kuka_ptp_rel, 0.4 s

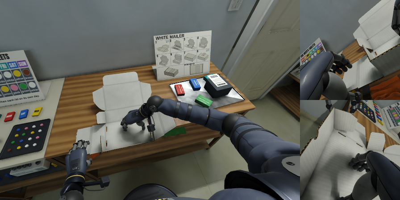R joints 41 31 -65 99 63 -56 -22, 455 -15 16, 1 1 -100, 23 97 1, 78, tips 16 -1 124, 21 92 125, 4 91 125, -13 93 122, -28 94 107. L joints -32 32 -24 131 -50 -44 70, 377 208 38, 53 3 -85, -84 -6 -53, 60, tips 15 -10 125, 21 -85 126, 3 -84 125, -12 -84 122, -28 -86 110. Torso joints 728. Base. Head -14 50. Camera 123 -18 636, 62 -16 -77, -24 -97 0

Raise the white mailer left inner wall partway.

R: PTP_REL {A1 0.15, A2 -0.02, A3 0.05, A4 0.20, A5 -0.03, A6 -0.23, A7 0.24}
R: GRIP(75.0)
L: PTP_REL {A1 -2.91, A2 -5.25, A3 5.18, A4 -8.67, A5 -17.83, A6 8.41, A7 15.68}
L: GRIP(59.8)
